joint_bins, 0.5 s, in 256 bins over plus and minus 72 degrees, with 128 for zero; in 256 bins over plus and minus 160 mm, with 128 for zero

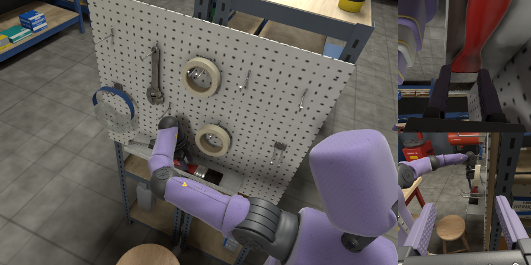R joints 75 38 -21 86 -44 85 -39, 349 -92 381, -16 99 -7, 99 16 4, 68. L joints 12 77 -5 70 -80 89 72, 297 426 42, 12 -37 -92, 99 5 11, 30. Torso joints 397. Camera -303 217 824, 68 21 -70, 39 -91 11

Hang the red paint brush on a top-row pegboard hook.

128 128 128 128 128 128 128 255 165 116 106 113 98 143 125 112 128
